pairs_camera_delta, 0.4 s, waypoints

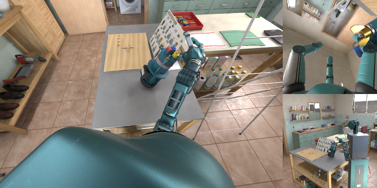R 229 -276 549, -10 -90 43, -99 7 -9, 79, tips 0 -33 153, 66 38 153, -29 17 153. Base. Head 34 57. Camera 628, 0 -54 -84

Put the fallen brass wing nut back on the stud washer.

position x=-7 y=-1 z=-1 rotation rx=-0.4 ry=-0.5 rz=+0.0 grip=+5 thumb thumb_x=+0 thumb_y=-1 thumb_z=+1 index index_x=+5 index_y=+3 index_z=-2 middle middle_x=+0 middle_y=+0 middle_z=+0 | base forward=+0 left=+0 turn_left=+0.0
